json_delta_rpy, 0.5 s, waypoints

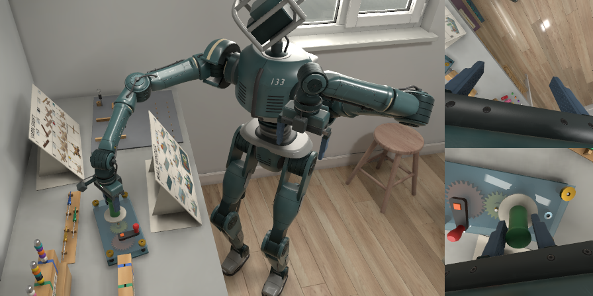R 587 -298 876, 0 -1 -100, -15 -99 1, 41. L 359 260 1248, 0 0 -100, -4 100 0, 110. Base. Camera 1192 560 1932, -65 -43 -63, -56 83 2

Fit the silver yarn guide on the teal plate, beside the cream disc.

{"right": {"position": {"x": -0.4, "y": 0.6, "z": 28.1}, "rotation": {"roll": 0.0, "pitch": -0.2, "yaw": 0.0}}, "left": {"position": {"x": -1.0, "y": 0.4, "z": 0.4}, "rotation": {"roll": 0.0, "pitch": -0.1, "yaw": 0.0}}, "base": {"forward": -0.3, "left": 0.0, "turn_left": 0.0}}
